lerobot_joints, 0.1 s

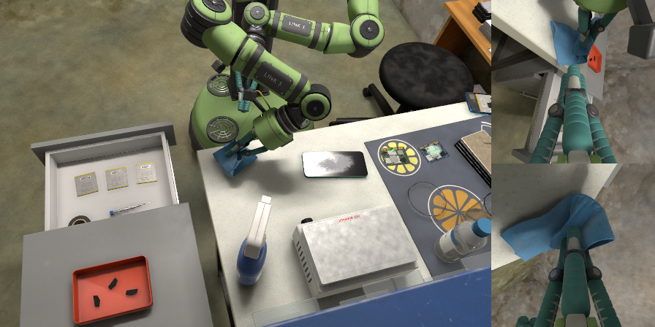R joints 93 14 -113 68 71 -111 -8, 553 -243 295, 0 -77 -64, 87 -32 38, 7. L joints 63 -6 -93 108 -2 -95 173, 445 -189 325, 85 -33 -41, 38 -16 91, 2. Torso joints 561. Camera 1010 -369 1051, -48 17 -86, 25 97 5
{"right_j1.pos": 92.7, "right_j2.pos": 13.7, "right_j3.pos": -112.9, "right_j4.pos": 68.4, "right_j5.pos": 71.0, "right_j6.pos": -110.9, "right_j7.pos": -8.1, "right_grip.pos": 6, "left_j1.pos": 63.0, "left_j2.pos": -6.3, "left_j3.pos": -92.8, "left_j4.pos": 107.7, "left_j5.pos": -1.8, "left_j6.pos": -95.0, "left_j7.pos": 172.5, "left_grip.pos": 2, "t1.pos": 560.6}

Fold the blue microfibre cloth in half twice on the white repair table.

{"right_j1.pos": 92.7, "right_j2.pos": 13.6, "right_j3.pos": -113.0, "right_j4.pos": 68.4, "right_j5.pos": 71.0, "right_j6.pos": -111.0, "right_j7.pos": -8.1, "right_grip.pos": 0, "left_j1.pos": 58.6, "left_j2.pos": -8.3, "left_j3.pos": -91.6, "left_j4.pos": 98.8, "left_j5.pos": -8.4, "left_j6.pos": -88.7, "left_j7.pos": 171.4, "left_grip.pos": 0, "t1.pos": 560.5}
